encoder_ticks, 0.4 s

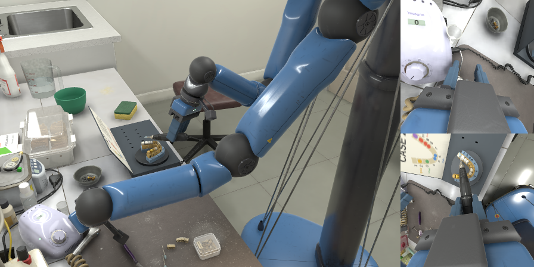R joints -40 13 112 -11 -105 66, 470 57 115, 38 7 -92, -46 -85 -25, 26. L joints 27 34 55 43 -86 -68, 654 332 35, 36 -58 -73, -68 -70 22, 39. Torso joints 612. Base. Camera 316 995 716, 7 -84 -53, -100 -8 -1
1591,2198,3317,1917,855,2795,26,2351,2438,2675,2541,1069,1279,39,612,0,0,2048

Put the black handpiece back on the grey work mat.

1590,2200,3315,1917,854,2795,14,2357,2449,2647,2541,1079,1264,40,612,0,0,2048
